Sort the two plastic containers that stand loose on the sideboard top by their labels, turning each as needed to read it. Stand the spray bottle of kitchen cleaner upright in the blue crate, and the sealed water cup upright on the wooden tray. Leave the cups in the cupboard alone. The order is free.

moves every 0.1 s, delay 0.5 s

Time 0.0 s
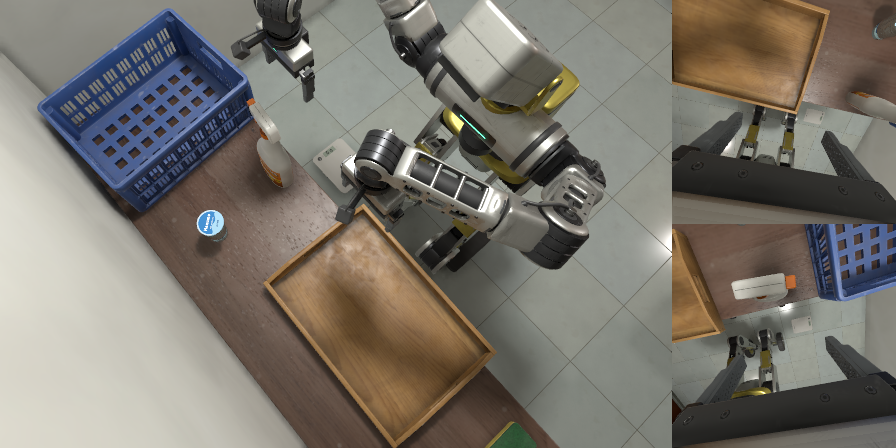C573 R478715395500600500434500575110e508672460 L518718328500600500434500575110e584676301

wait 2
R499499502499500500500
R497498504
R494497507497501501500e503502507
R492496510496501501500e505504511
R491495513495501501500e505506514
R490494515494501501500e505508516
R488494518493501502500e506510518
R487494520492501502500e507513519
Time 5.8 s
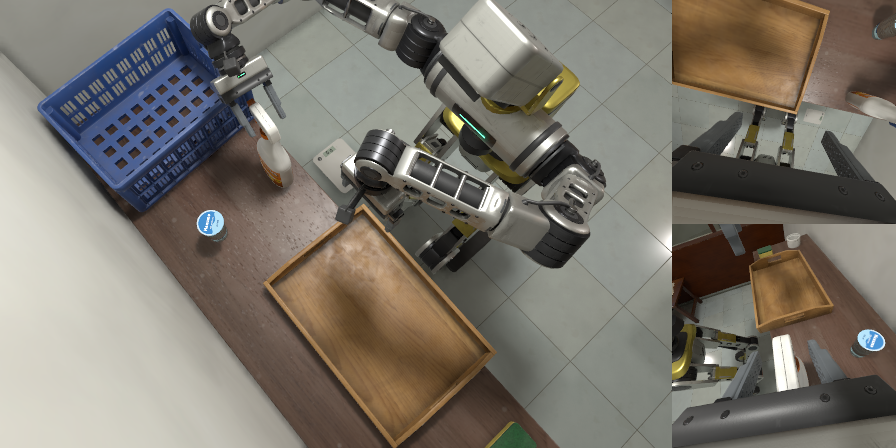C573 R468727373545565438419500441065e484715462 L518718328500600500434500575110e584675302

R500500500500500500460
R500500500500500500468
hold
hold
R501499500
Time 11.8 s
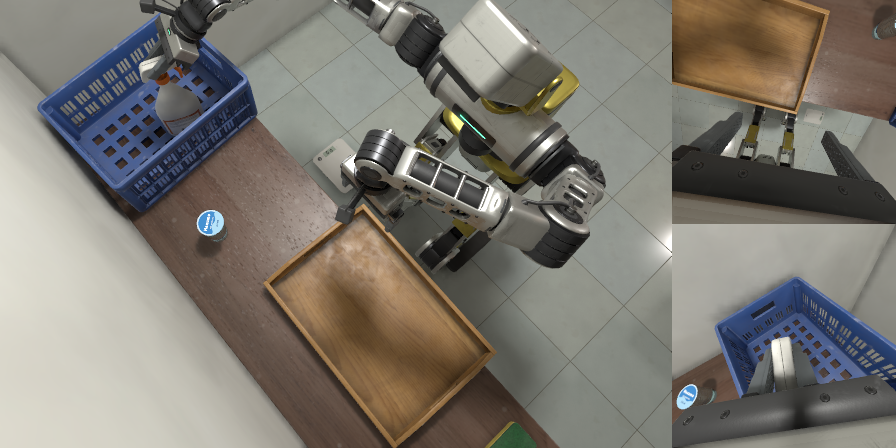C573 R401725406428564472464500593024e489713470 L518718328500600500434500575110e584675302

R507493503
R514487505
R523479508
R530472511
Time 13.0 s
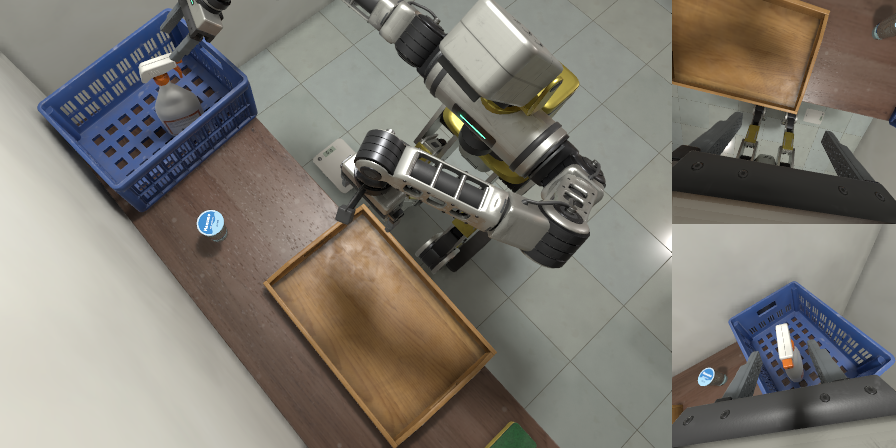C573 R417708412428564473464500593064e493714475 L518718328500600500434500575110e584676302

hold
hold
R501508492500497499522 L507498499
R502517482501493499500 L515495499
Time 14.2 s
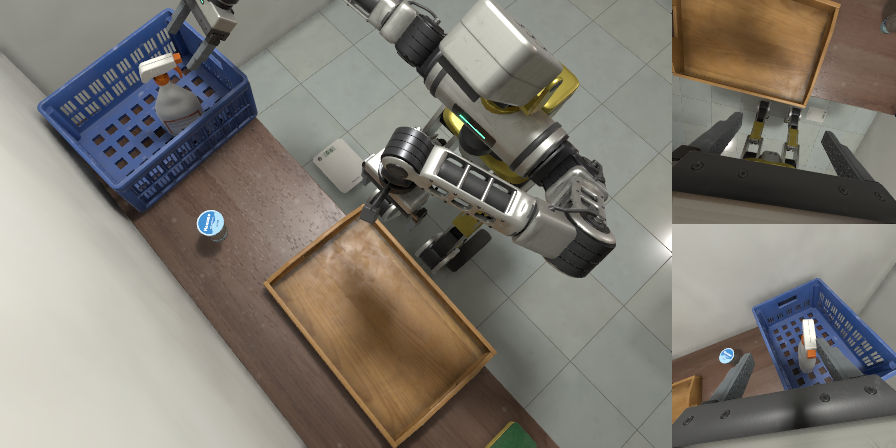C573 R425705401437567462447498585086e492710472 L529714327500600500434500575110e592674298

R506542456503481497500 L535488497e529499495
R506541457503481497500 L531489498e526499497
R505541458503482497500 L525492498e519501498
R505541458503482498500 L517495499
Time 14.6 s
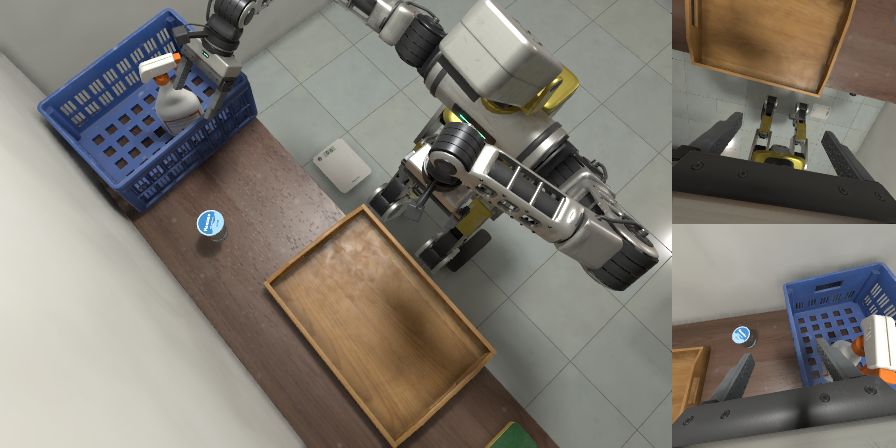C573 R428723382452572450426497567086e489710468 L546708326499600500434500575110e606672293

R503540461502483498500 L508497499
R502536466500485498500
R500529474500488499500 L500500500
R499520482500492500500e495506481
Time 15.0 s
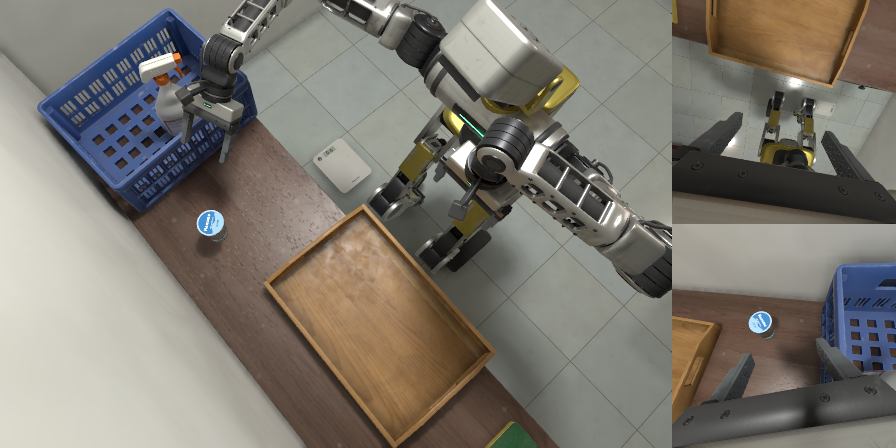C573 R431741363471577443410498543086e483709458 L561704325499600500434500575110e619672290

R500510491
hold
R500500500
hold
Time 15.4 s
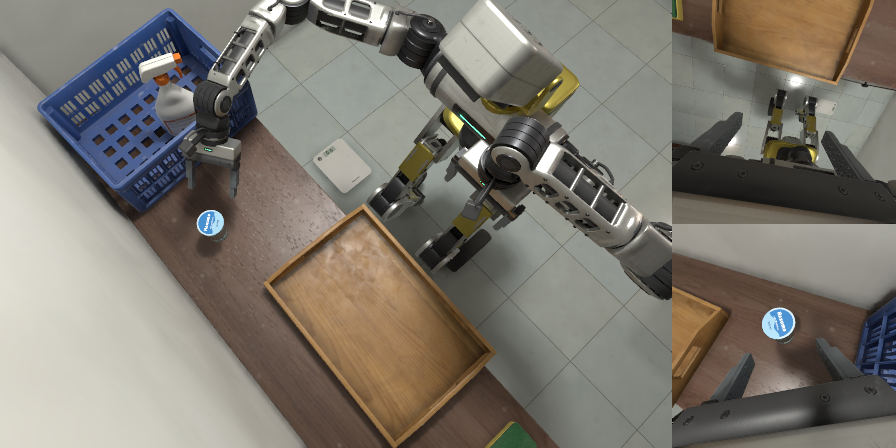C573 R433758347488579440402500520086e477712444 L564703325500600500434500575110e622672290

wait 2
R499507495
R498514490
R496522484500499500500
R495527481
R496528480
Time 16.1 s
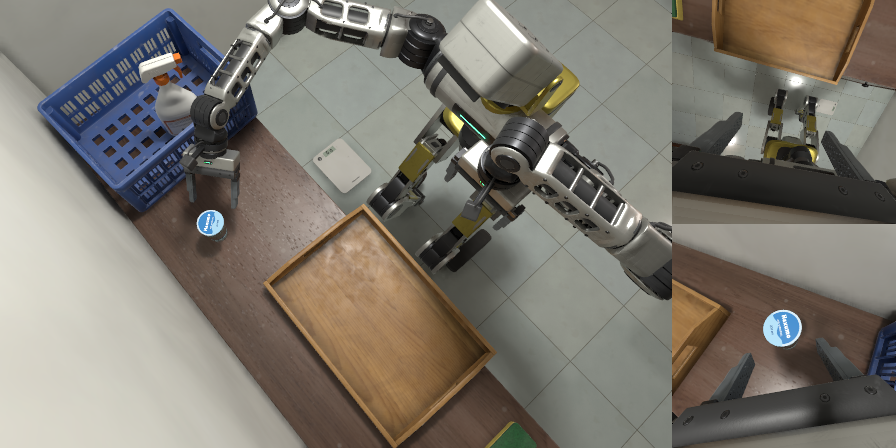C573 R433762344490579439401500516086e476714438 L564703325500600500434500575110e622672290

R496525482
R497519486
R498514490
R499507495
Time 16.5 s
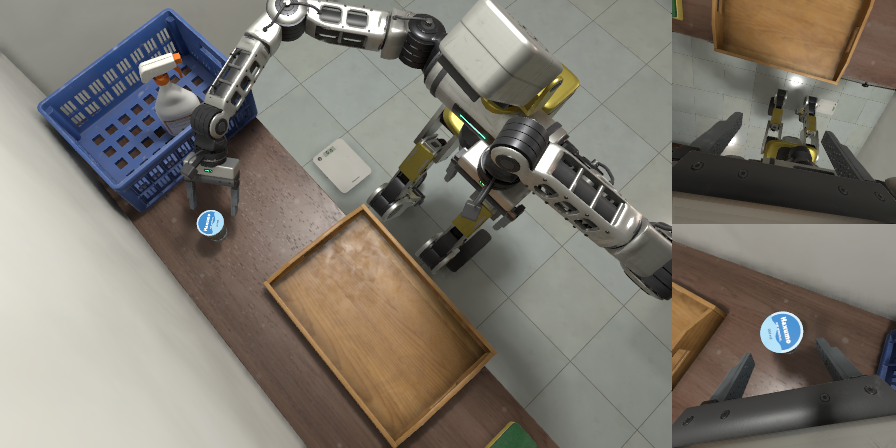C573 R432767340491579439401500515086e475716434 L564703325500600500434500575110e622672290

hold
hold
R499500501500500500464
Re501496500
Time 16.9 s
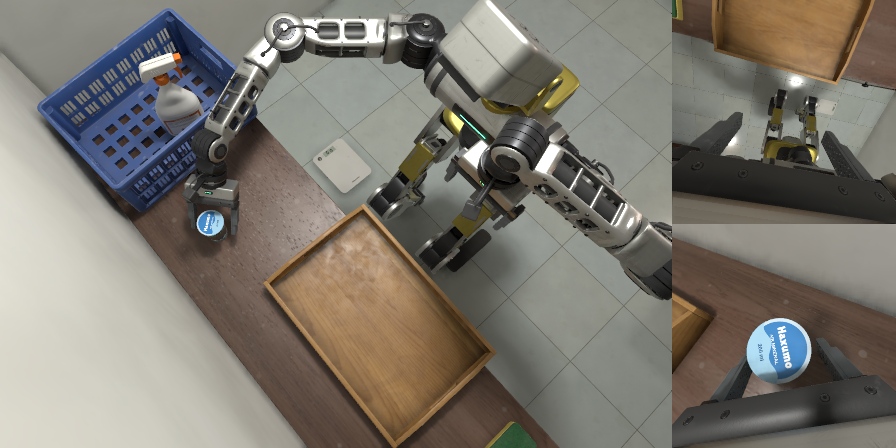C573 R430778332491579439401500515086e474722425 L564703325500600500434500575110e622672290

R500500500
hold
hold
R500493500
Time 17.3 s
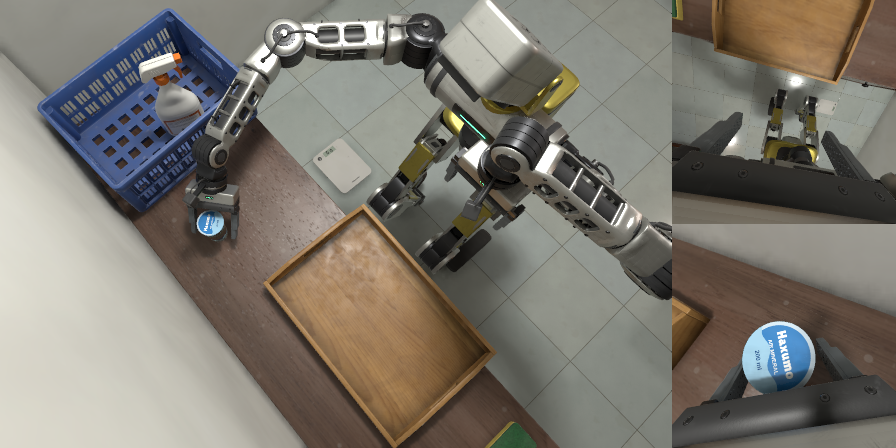C573 R430780331491579439401500515086e474723423 L564703325500600500434500575110e622672290

R500486500
R500480500
R500478500
R500480500
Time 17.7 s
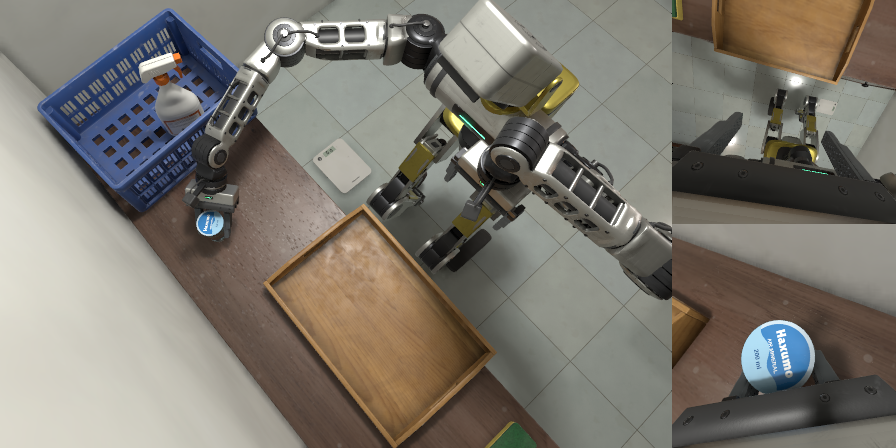C573 R430780331491579439401500515053e474722423 L564703325500600500434500575110e622673290

R500484500
R500491500
hold
hold
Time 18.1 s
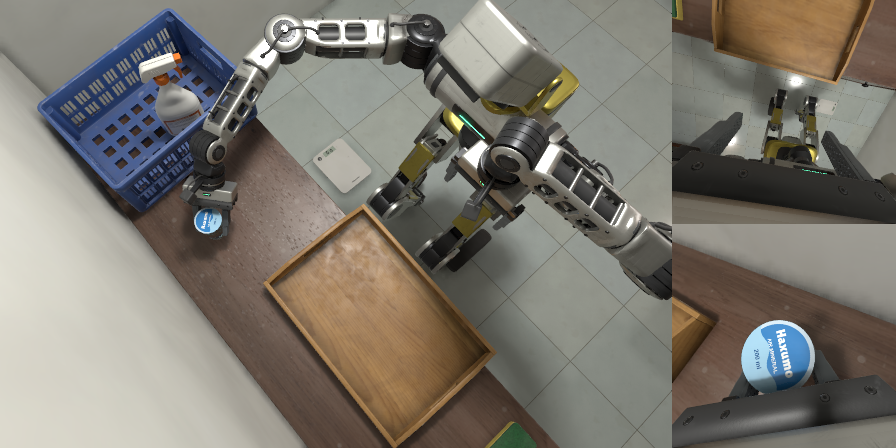C573 R430774331491579439401500515053e475720424 L564703325500600500434500575110e622673290

R502490499500499500500
R505480498500498500500
R514472493500496500500
R524471487500495500500e502483498
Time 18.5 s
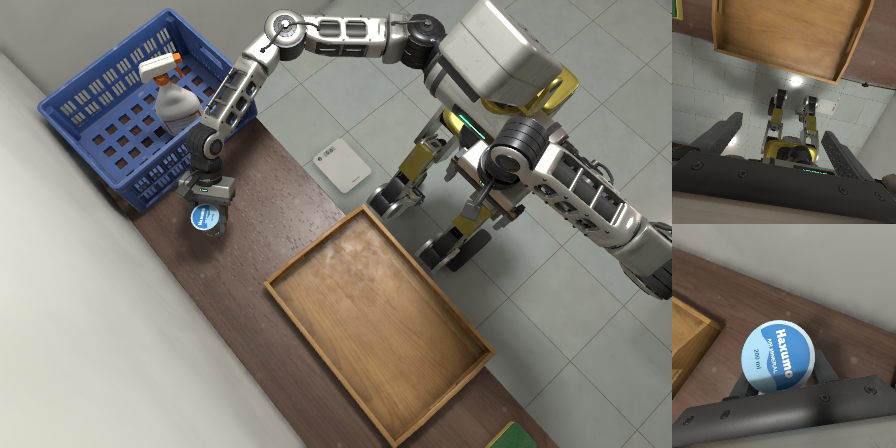C573 R430769331491579439401500515053e475718424 L564703325500600500434500575110e622673290

R534477481500495500500e503482497
R541487477500496500500e503486495
R544495475500497500500e503488492
R545497474
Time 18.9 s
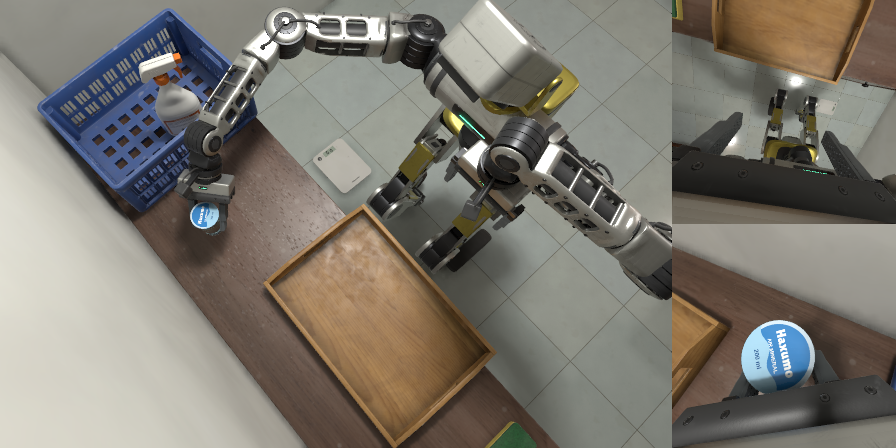C573 R432763330492579439401500513053e475716424 L564703325500600500434500575110e622673290

R546499475500498500500
R546500475500497500500
R545500475e506488481
R545499475499498499500e507487478
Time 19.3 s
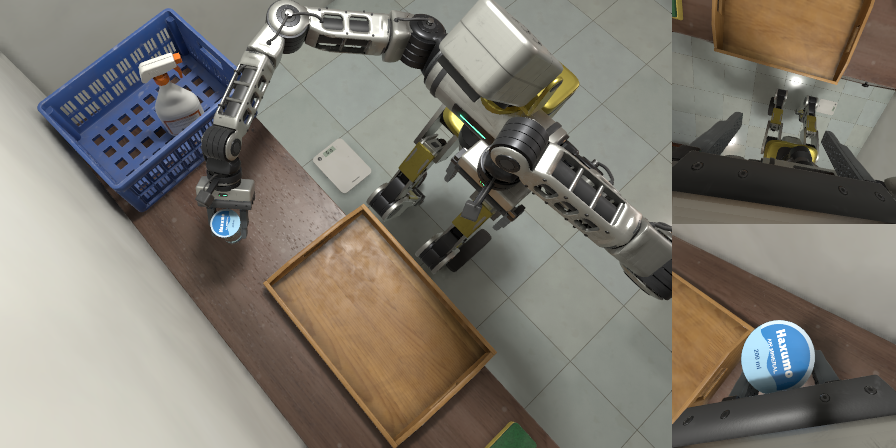C573 R447755322496579439400500506053e476710423 L564703325500600500434500575110e622673290

R545499475499498499500e508488476
R545499475500498500500e510489474
R546499475500497500500e512490472
R545499475e514490471
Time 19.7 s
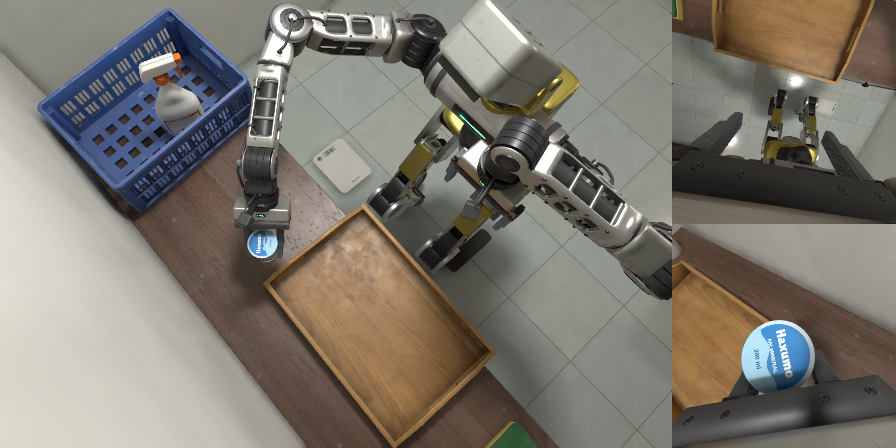C573 R467755311498579439400500503053e478705417 L564703325500600500434500575110e622672290

R545500475500498500500e516491470
R545500475500498500500e518493469
R545500475500498500500e520494469
R544502475499497500500e521496469
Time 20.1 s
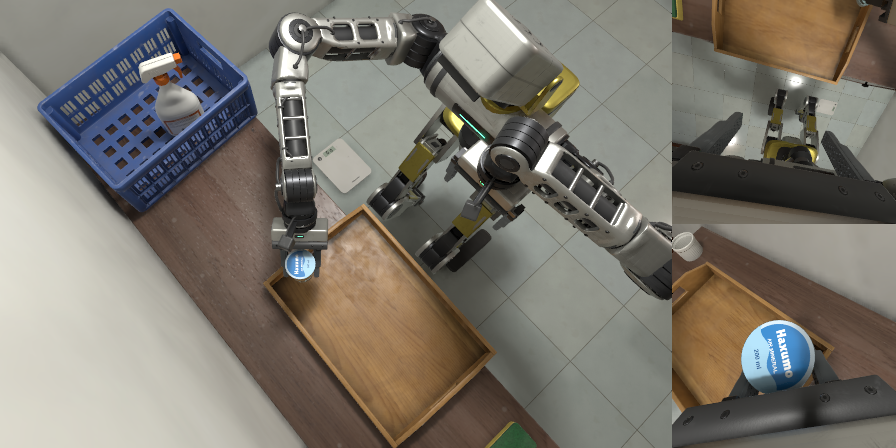C573 R487755300500579439400500500053e481700406 L564703325500600500434500575110e622672290

R542510476499497500500
R538521479500497500500
R527532485500497500500
R516538492500497500500
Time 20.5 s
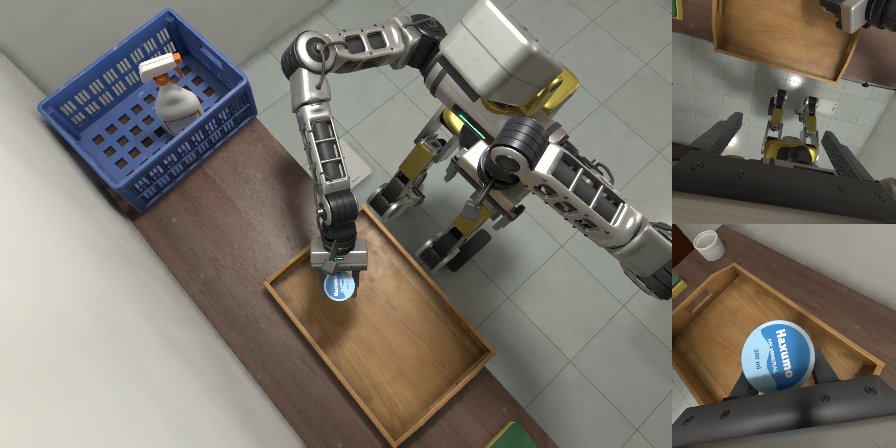C573 R507755289502579439400500497053e489696393 L564703325500600500434500575110e622673290

R507534497e504514489
R502526499499499500500e502511493
R500517500499498500500e500508497
R500513501
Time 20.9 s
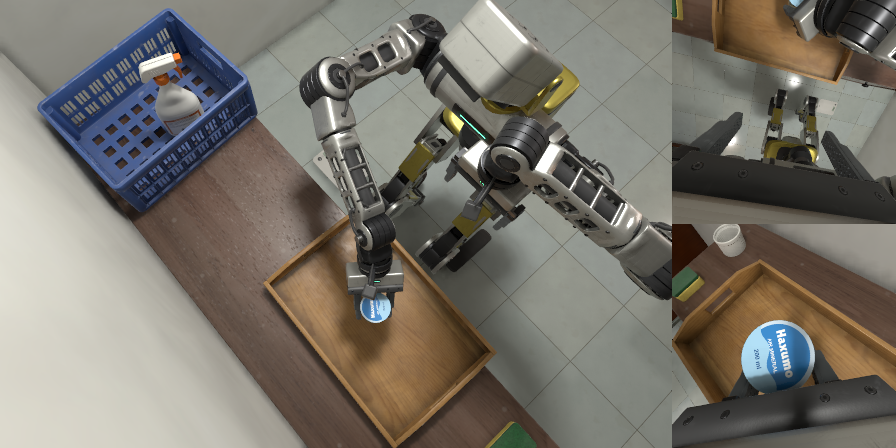C573 R525762280505579439400500492053e498697380 L564703325500600500434500575110e622672290

R500506501
hold
hold
R500500500501500500535
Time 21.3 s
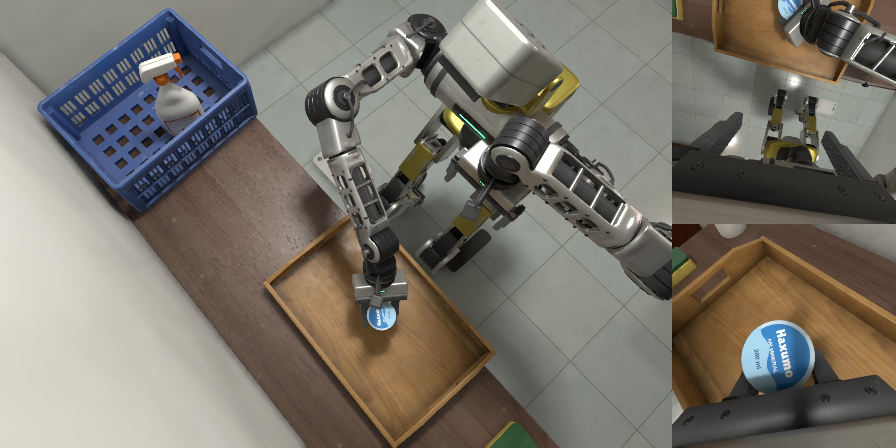C573 R528776278506579439401500490053e500704374 L564703325500600500434500575110e622672290

hold
hold
hold
R499499501
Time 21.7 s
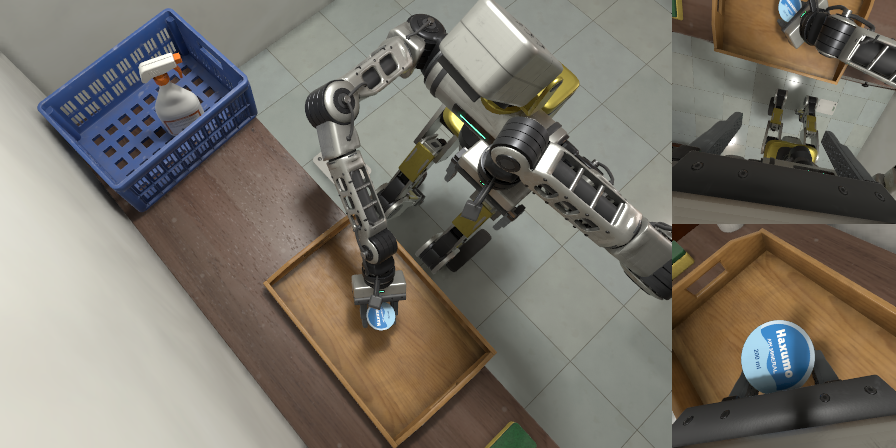C573 R528778278507578438401500489053e500705373 L564703325500600500434500575110e622673290

R499497502
R500492505
R500486509
R498476514
R498468519
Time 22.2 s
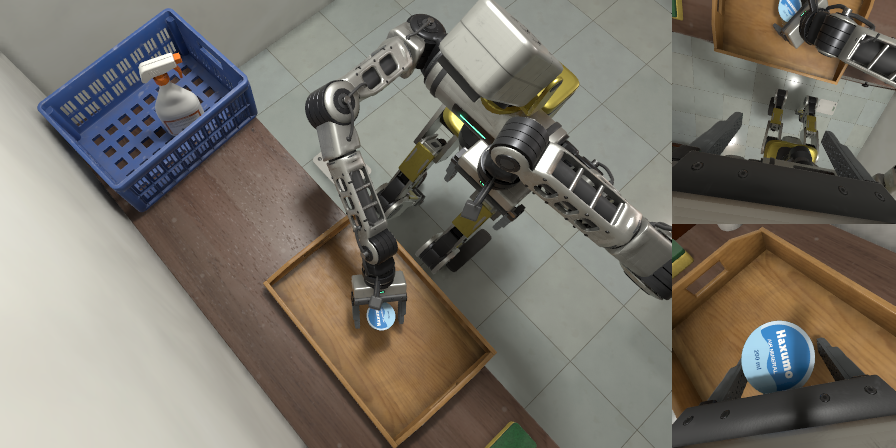C573 R528778278507579439401500489088e500705373 L564703325500600500434500575110e622673290

R498462521e493473524
R498459521e495473525
R499459518
R499463515
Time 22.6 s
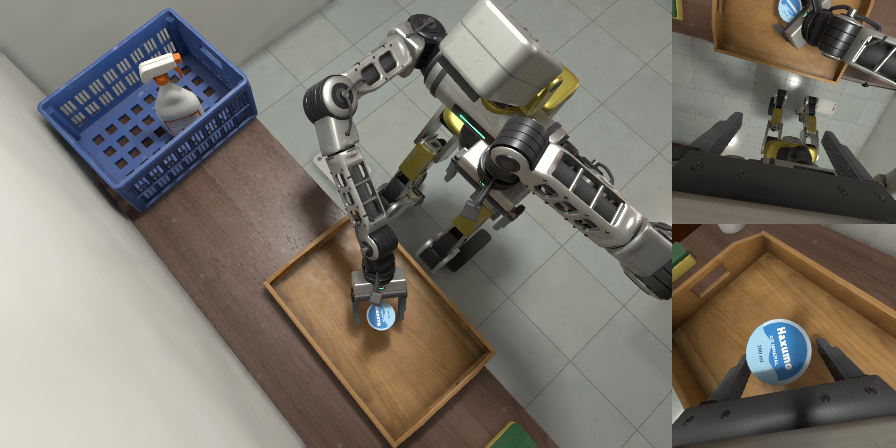C573 R528775281507579439401500489088e499703376 L564703325500600500434500575110e622673290

R499471510
R500479507
R500489503
hold
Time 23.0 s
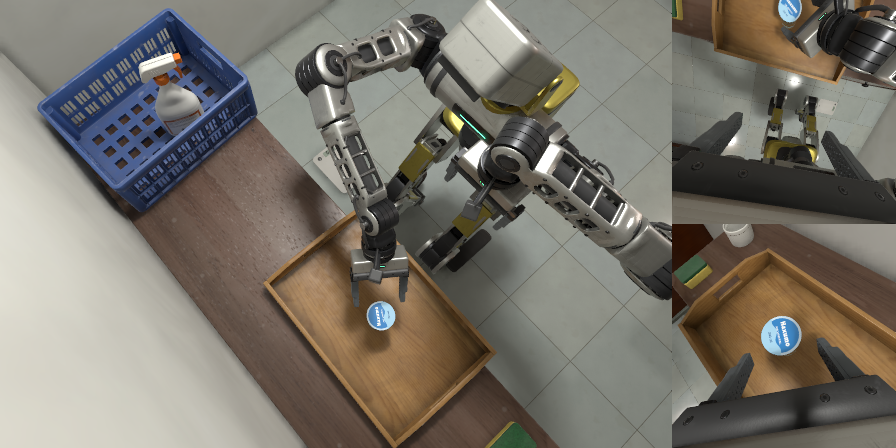C573 R527759289507579439401500489088e496692385 L564703325500600500434500575110e622672290

hold
hold
hold
hold
